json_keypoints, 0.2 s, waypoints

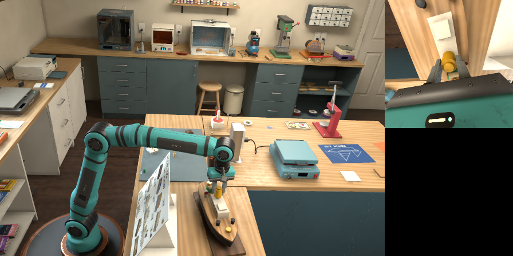R 753 -164 172, 0 0 -100, -98 -19 0, 33. Base. Camera 537 -1240 1127, 6 86 -51, 100 -4 6
{"arm": {"points": [753.6, -163.6, 292.0, 779.1, -159.0, 171.8, 727.2, -169.1, 172.1]}, "base": [0.0, 0.0, 0.000]}

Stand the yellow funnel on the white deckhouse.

{"arm": {"points": [753.5, -163.3, 284.6, 777.3, -159.3, 164.5, 728.8, -168.6, 164.7]}, "base": [0.0, 0.2, 0.000]}
